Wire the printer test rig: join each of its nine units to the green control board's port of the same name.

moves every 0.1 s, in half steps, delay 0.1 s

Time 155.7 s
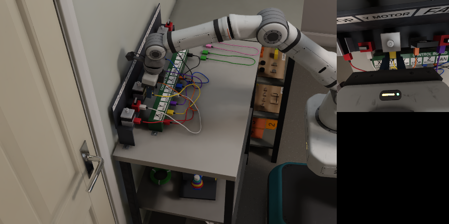C547 R470806553483598504524500597018e570734550

R469500508503500508500
hold
hold
R485500504501500506500
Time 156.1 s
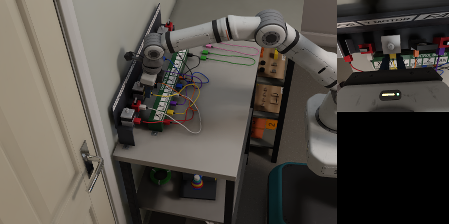C547 R469806553483598505523499597018e570735550

R494500501500500504500
R500498500
R504498500500500502500
hold
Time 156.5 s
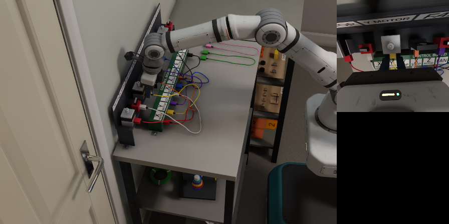C547 R469806553482598504523500597018e571734550

hold
R504498500500500500510
R504498500500500500508
hold
hold
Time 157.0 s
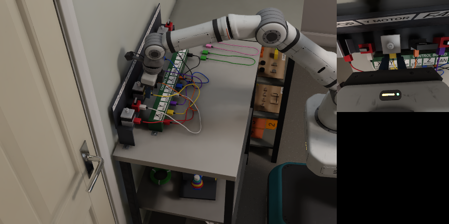C547 R470806554482598504523500597028e571733550

R500498498
R500484500
R502470504
R517468526
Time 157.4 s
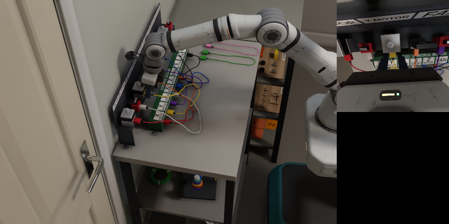C547 R470804554482598504523500597026e572733550

R535476548
R550488570
R557494583
R560500590
